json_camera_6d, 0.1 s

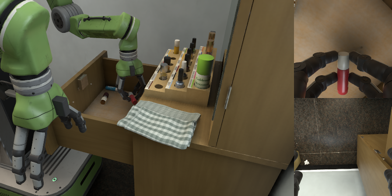R -184 103 465, -1 82 58, 31 -55 78, 126, tips 19 -74 146, 18 74 147, -18 74 146, -18 -74 147. L -58 -10 870, 3 85 53, 95 -18 25, 13, tips 19 15 146, 18 -14 146, -18 -14 146, -18 15 146. Base. Camera 564, 1 -82 -57
{"right": {"position": [-0.184, 0.103, 0.465], "rotation": [-0.952, -0.183, 0.245, 0.306, -0.547, 0.779], "gripper": 0.126, "thumb": [0.019, -0.074, 0.146], "index": [0.018, 0.074, 0.147], "middle": [-0.018, 0.074, 0.146], "ring": [-0.018, -0.074, 0.147]}, "left": {"position": [-0.058, -0.010, 0.870], "rotation": [-0.306, -0.494, 0.814, 0.952, -0.184, 0.246], "gripper": 0.013, "thumb": [0.019, 0.015, 0.146], "index": [0.018, -0.014, 0.146], "middle": [-0.018, -0.014, 0.146], "ring": [-0.018, 0.015, 0.146]}, "base": [0.000, 0.000, 0.000]}

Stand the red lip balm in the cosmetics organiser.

{"right": {"position": [-0.184, 0.103, 0.465], "rotation": [-0.952, -0.183, 0.245, 0.306, -0.547, 0.779], "gripper": 0.126, "thumb": [0.018, -0.074, 0.146], "index": [0.018, 0.074, 0.146], "middle": [-0.018, 0.074, 0.146], "ring": [-0.018, -0.074, 0.146]}, "left": {"position": [-0.054, -0.045, 0.841], "rotation": [-0.538, -0.329, 0.776, 0.839, -0.298, 0.455], "gripper": 0.000, "thumb": [0.019, 0.004, 0.141], "index": [0.018, 0.001, 0.140], "middle": [-0.018, 0.001, 0.140], "ring": [-0.018, 0.000, 0.140]}, "base": [0.000, 0.000, 0.000]}
